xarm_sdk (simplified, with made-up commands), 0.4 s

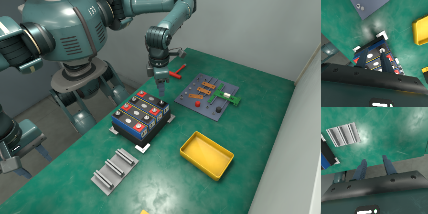R 400 -372 991, 0 0 -100, 8 -100 0, 46. L 430 77 951, -1 0 -100, 77 -63 0, 36. Base. Camera 791 -312 1425, -47 49 -73, 76 65 -4
right.set_servo_cartesian([400.1, -371.9, 991.1, 179.8, 0.0, 4.8])
right.set_gripper_position(354)
left.set_servo_cartesian([430.1, 77.1, 951.1, -179.9, 0.3, 50.7])
left.set_gripper_position(278)
base.move(0.0, 0.0, 0.0)

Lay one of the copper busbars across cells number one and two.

right.set_servo_cartesian([400.1, -371.7, 991.5, 179.8, 0.0, 4.8])
left.set_servo_cartesian([445.3, 143.7, 939.9, -179.6, 0.1, 86.6])
